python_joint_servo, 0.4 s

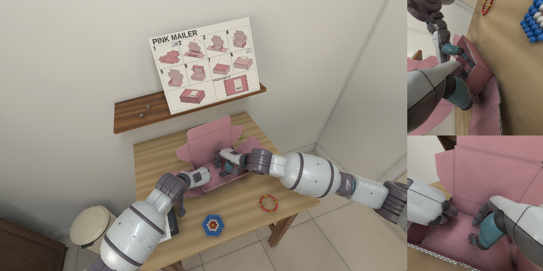R joints 69 39 -55 108 29 -56 63, 762 -42 804, 12 37 -92, 99 5 15, 24, tips 25 38 151, 30 82 154, 6 84 153. L joints 76 44 -61 107 53 -45 -41, 763 75 806, 60 5 -80, -8 100 0, 0, tips 19 -47 152, 27 -64 154, 6 -65 153. Torso joints 412. Base. Camera 293 122 1551, 68 -16 -71, -33 -94 -11
right.servo_j([1.213, 0.676, -0.955, 1.881, 0.505, -0.983, 1.092])
right.gripper.move(0.024)
right.move_thumb(0.025, 0.038, 0.151)
right.move_index(0.030, 0.082, 0.154)
right.move_middle(0.006, 0.084, 0.153)
left.servo_j([1.332, 0.763, -1.072, 1.863, 0.923, -0.786, -0.716])
left.gripper.move(0.000)
left.move_thumb(0.019, -0.047, 0.152)
left.move_index(0.027, -0.064, 0.154)
left.move_middle(0.006, -0.065, 0.153)
torso.move(0.412)
base.move(0.000, 0.000, 0.000)

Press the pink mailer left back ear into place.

right.servo_j([1.197, 0.664, -0.964, 1.849, 0.489, -0.960, 1.092])
right.gripper.move(0.029)
right.move_thumb(0.021, 0.033, 0.153)
right.move_index(0.030, 0.083, 0.154)
right.move_middle(0.005, 0.084, 0.154)
left.servo_j([1.329, 0.753, -1.081, 1.830, 0.938, -0.776, -0.734])
left.move_thumb(0.025, -0.073, 0.142)
left.move_index(0.028, -0.046, 0.146)
left.move_middle(0.006, -0.058, 0.150)
torso.move(0.410)
